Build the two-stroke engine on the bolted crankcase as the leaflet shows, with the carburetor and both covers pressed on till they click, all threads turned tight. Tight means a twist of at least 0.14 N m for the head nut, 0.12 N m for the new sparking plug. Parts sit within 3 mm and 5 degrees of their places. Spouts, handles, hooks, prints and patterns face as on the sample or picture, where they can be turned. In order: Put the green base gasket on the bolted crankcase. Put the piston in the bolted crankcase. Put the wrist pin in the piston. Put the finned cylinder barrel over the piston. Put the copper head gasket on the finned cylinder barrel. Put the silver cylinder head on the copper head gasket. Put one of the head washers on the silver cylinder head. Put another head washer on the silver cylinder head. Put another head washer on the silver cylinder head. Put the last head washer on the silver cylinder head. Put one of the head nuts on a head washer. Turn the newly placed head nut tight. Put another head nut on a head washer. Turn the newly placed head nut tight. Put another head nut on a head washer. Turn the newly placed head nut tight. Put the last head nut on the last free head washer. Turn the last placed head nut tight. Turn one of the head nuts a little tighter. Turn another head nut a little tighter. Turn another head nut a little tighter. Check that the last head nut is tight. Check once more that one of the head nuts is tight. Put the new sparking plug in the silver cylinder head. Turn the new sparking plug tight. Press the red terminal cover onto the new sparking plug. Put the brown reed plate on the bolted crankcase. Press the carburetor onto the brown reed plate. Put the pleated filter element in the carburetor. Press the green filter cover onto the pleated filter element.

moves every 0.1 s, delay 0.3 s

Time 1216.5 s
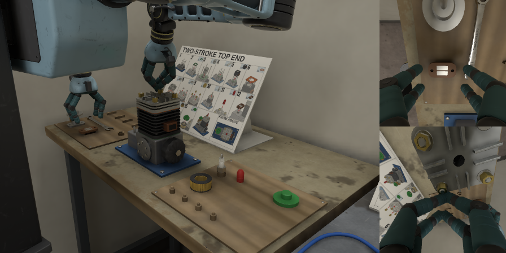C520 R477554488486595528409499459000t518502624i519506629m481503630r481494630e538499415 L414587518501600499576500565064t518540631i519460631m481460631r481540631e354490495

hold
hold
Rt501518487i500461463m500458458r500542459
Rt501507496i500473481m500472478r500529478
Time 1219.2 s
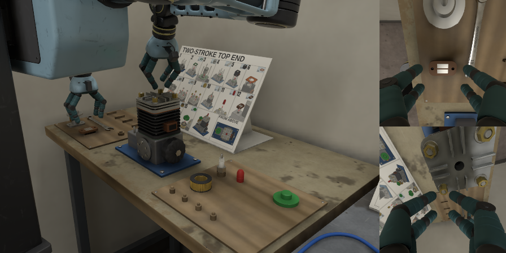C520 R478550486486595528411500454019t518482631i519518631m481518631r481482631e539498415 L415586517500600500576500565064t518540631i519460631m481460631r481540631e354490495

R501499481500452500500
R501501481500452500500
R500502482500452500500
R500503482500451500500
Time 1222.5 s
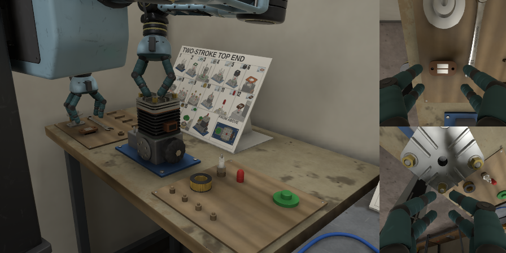C520 R478551455499595469600500497019t518483631i519518631m481518631r481482631e534497419 L415587517500600500576500565064t518540631i519460631m481460631r481540631e354490495

hold
hold
Rt500504500i500495500m500496500r500504500
hold
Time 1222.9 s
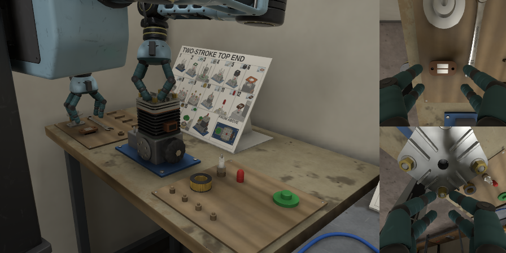C520 R478553456499595469600501497019t518483631i519518631m481518631r481482631e534498419 L415586517500600500576500565064t518540631i519460631m481460631r481540631e354490495

Rt500504500i500495500m500496500r500504500
Rt500504500i500495500m500496500r500504500
Rt500499500i500495500m500496500r500504500
Ri500500499m500496500r500504500
Ri500500499m500496500r500504500
Rm500496500r500504500
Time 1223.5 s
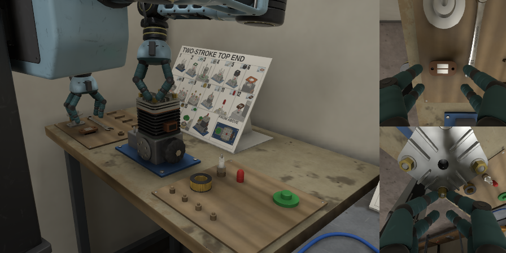C520 R478553456499595469600501497010t518486631i519513632m481513631r481487631e534498419 L415586517500600500576500565064t518540631i519460631m481460631r481540631e354490495

Rm500496500r500504500
Rm500496500r500504500
Rt500506498i500490496m500491496r500509496
Rt500520490i500470482m500472481r500528481
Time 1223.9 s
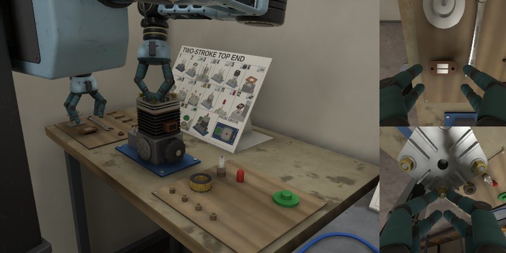C520 R478553456499595469600501497012t518485631i519513631m481508631r481492631e534498419 L415586517500600500576500565064t518540631i519460631m481460631r481540631e354490495

Rt500531480i500456464m500459462r500541462
Rt500533477i500455458m500457456r500543456
Ri500455458r500542457
R500500499500502500500t500530480
R499502499500504500500i500460463
R499502499499506500500
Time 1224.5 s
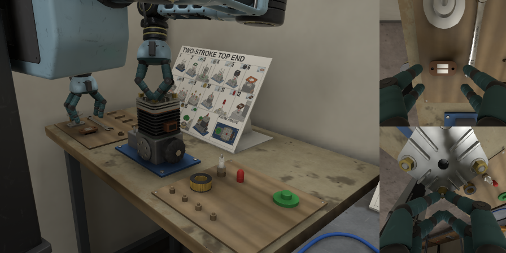C520 R478553455499595469600500497001t518493627i519509630m481504630r481496629e534498419 L415586517500600500576500565064t518540631i519460631m481460631r481540631e354490495

R499502499499508500500
R498503499499511500500
R498503499500516500500
R497503499500522500500
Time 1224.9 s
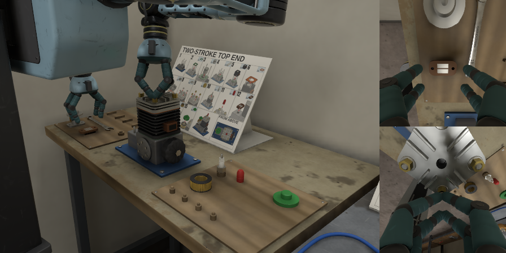C520 R478553456497595469600500492000t518492627i519506628m481504630r481496629e534498419 L415586517500600500576500565064t518540631i519460631m481460631r481540631e354490495

R497503500500527500500
R497502500499532501500
R497502501499535501500
R497502501499537501500
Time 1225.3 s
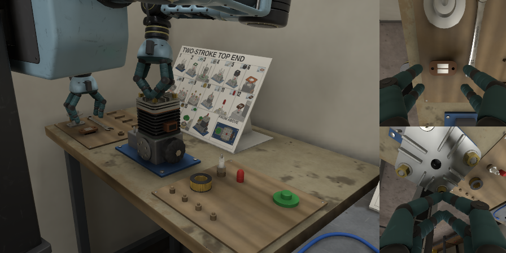C520 R477553456492595471596500473000t518492627i519506628m481504630r481496629e535498418 L415586517500600500576500565064t518540631i519460631m481460631r481540631e354490495

R497502502500536500500
R497502502500534500500
R498502502500530500500
R498502501499524501500
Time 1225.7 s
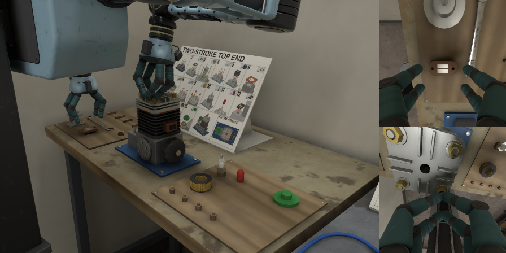C520 R476553456480595476578500437000t517492627i519506628m481504630r481496629e538500414 L415586517500600500576500565064t518540631i519460631m481460631r481540631e354490495

R499502501499517501500
hold
hold
R499502499500502500500
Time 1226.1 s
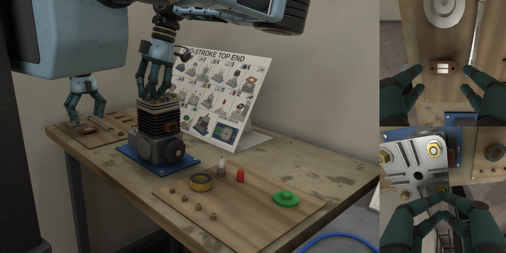C520 R475553457474595483554500416000t516492628i519505628m481504630r481496629e541501411 L415586517500600500576500565064t518540631i519460631m481460631r481540631e354490495

hold
hold
R500502499500502500500
R500502500500504500500
R499502500500507501500
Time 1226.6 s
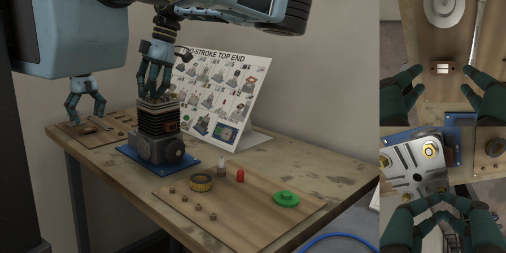C520 R475553457473595485549500413000t516492628i519505628m481504630r481496629e542501410 L415586517500600500576500565064t518540631i519460631m481460631r481540631e354490495

R499502500500508501500
R500502500500508501500
R500503500500507500500
hold
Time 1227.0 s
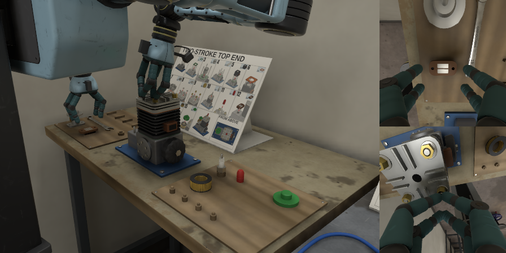C520 R474553457472595486546500411000t516492628i519505628m481504630r481496629e542501410 L415586517500600500576500565064t518540631i519460631m481460631r481540631e354490495

hold
hold
hold
R500502500500504501500
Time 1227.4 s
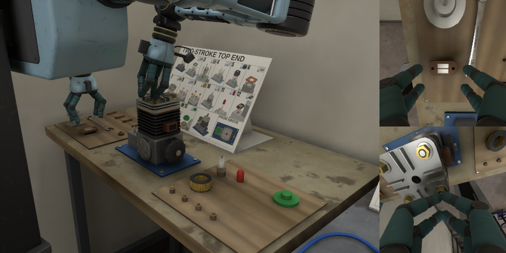C520 R474553458472595488540500408000t516491628i519505628m481504630r481496629e543501409 L415586517500600500576500565064t518540631i519460631m481460631r481540631e354490495

R500502501500507501500
R500502501500511500500
R500503502500514500500
R500503502500514500500
R500503502500512501500
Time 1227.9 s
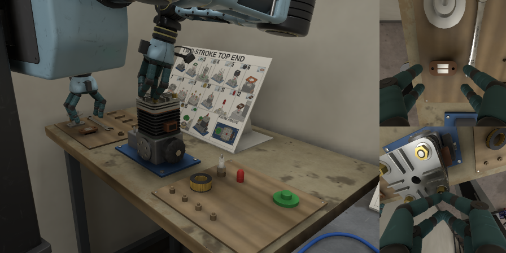C520 R474553458471595489537500407000t516491628i519505628m481504630r481496629e543501408 L415586517500600500576500565064t518540631i519460631m481460631r481540631e354490496

hold
R501503501
R501503501500502500500
hold
